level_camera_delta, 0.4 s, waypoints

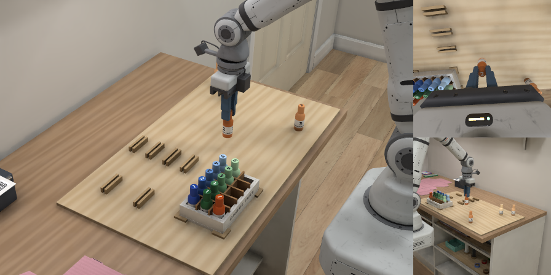R 76 778 1211, 0 100 0, 51 0 86, 16. Camera 894, 2 58 82, 100 -3 0

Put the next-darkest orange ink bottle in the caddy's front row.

R500440430500500500484
